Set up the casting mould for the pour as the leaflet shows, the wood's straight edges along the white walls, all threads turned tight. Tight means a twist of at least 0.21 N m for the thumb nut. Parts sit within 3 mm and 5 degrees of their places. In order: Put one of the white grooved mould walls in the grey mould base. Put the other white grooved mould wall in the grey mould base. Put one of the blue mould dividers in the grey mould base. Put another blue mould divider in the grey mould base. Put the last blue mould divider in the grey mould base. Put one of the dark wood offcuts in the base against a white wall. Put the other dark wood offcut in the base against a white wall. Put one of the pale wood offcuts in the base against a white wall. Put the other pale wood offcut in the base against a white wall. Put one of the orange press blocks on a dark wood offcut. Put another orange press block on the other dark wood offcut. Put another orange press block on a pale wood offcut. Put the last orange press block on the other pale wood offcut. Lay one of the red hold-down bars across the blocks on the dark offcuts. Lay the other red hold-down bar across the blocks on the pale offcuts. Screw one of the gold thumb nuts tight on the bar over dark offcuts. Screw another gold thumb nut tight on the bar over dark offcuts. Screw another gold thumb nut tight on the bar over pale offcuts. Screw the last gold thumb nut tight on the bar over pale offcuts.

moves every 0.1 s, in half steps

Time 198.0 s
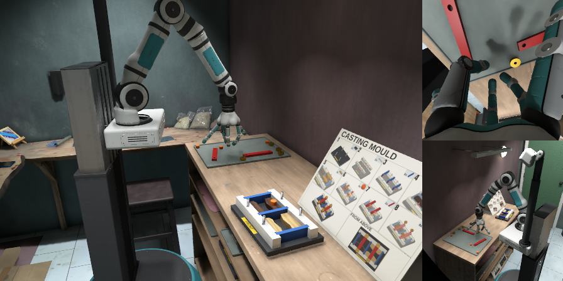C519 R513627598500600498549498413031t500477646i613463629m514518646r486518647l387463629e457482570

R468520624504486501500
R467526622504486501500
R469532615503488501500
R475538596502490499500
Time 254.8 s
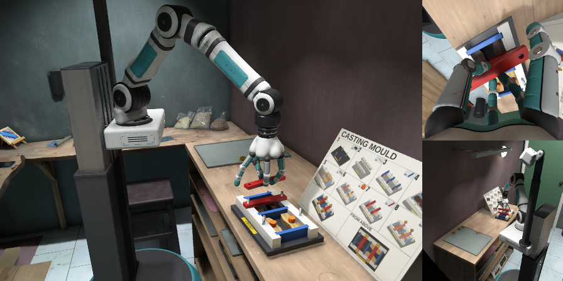C519 R538616470499600501545501411023t500480647i589471645m511516647r489516646l411471645e468494519

R538510374497524499500
R535516384497520499500m499492496r501493497
R526526412499514498500
R517532445
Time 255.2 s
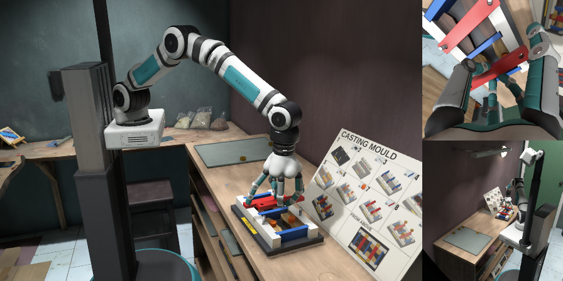C519 R545621448500600501533501406023t500480647i589471645m511515646r489516646l411471645e474510506

R508520476497502499500
R502504495
hold
hold
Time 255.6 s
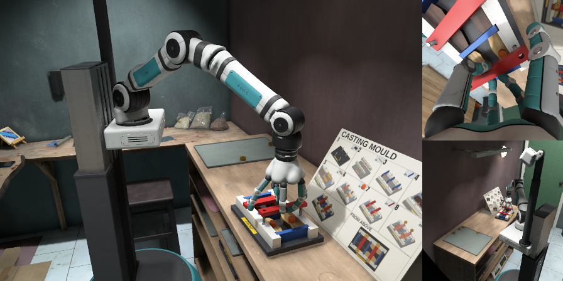C519 R546623446500600500533500406023t500480647i589471645m511515646r489516646l411471645e476513504

hold
hold
R497496503
R498496505
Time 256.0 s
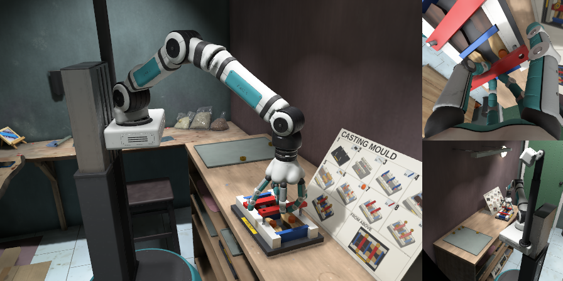C519 R546623446500600500533500406023t500480647i589471645m511515646r489516646l411471645e476513504

hold
Rt500511494m500492497r500493497
hold
hold
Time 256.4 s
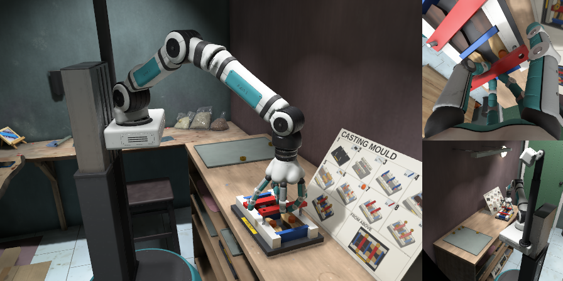C519 R546623446500600500533500406023t500480647i589471645m511515646r489516646l411471645e476513504

R497498503502500499500
R496498501504500501500
R498502501504500501500
R498504501
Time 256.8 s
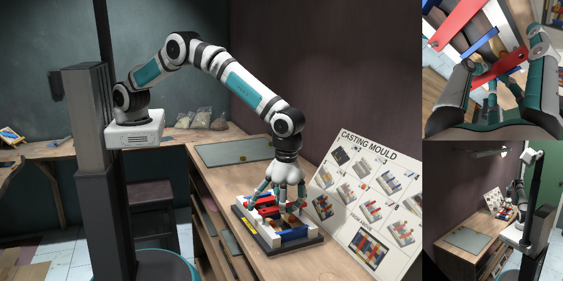C519 R546624446500600503533503406023t500480647i589471645m511515646r489516646l411471645e476514503

R498506501
R498506501
R496506501
R496506501
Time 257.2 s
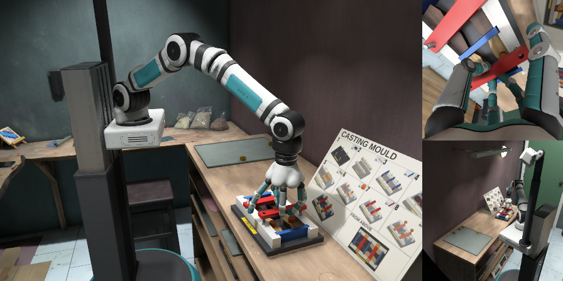C519 R546626446500600503533503406023t500480647i589471645m511515646r489516646l411471645e476515503

R499504503
R499500503
hold
hold
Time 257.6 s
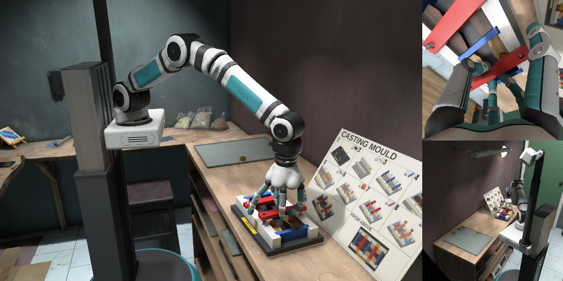C519 R546626446500600503533503406023t500480647i589471645m511515646r489516646l411471645e476516502

R498514501m499493498r499493498
R498528501
R497526503
R499510503
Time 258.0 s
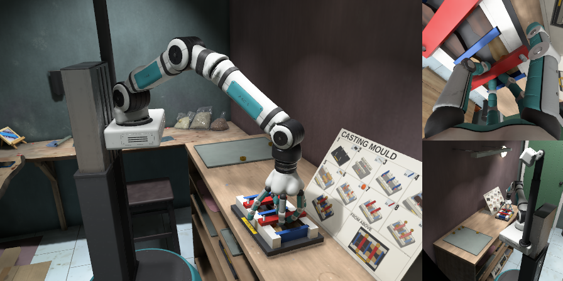C519 R546631446500600503533503406023t500480647i589471645m511516647r488516646l411471645e477518502

hold
hold
R498500501t500506498m500496499r500496499
Rt500499500m500499500r500499500
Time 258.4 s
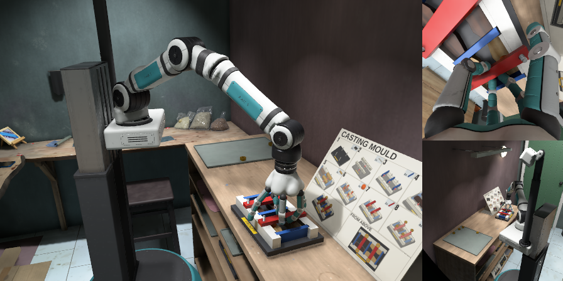C519 R546632446500600503533502406024t500480647i589471645m511516647r488516647l411471645e478518501

Rm500501500r500501500
Rm501501500r499501500
Rt500500499m501501500r499501500
R497498503t500499500m502501500r498501500
